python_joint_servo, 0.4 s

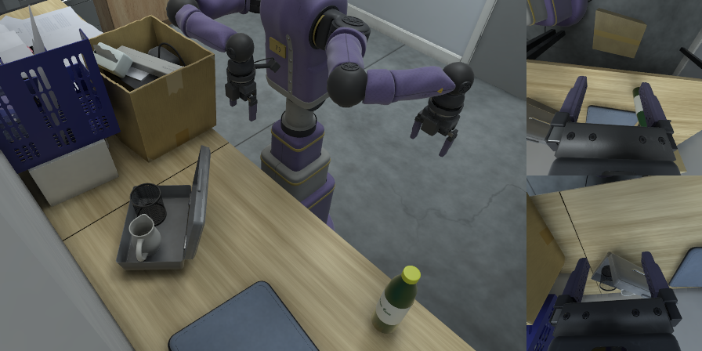R joints 98 11 -90 108 -85 89 -82, 274 44 278, 0 0 -100, 0 100 0, 68. L joints 105 33 80 118 80 89 29, 42 445 301, 0 0 -100, 0 100 0, 68. Torso joints 417. Camera 791 701 971, -44 -49 -75, -75 66 1
right.servo_j([1.714, 0.185, -1.575, 1.893, -1.491, 1.554, -1.434])
right.gripper.move(0.068)
left.servo_j([1.828, 0.569, 1.395, 2.052, 1.394, 1.555, 0.508])
left.gripper.move(0.068)
torso.move(0.417)

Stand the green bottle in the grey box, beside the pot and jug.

right.servo_j([1.712, 0.211, -1.575, 1.913, -1.491, 1.555, -1.439])
left.servo_j([1.833, 0.550, 1.415, 2.009, 1.426, 1.564, 0.624])
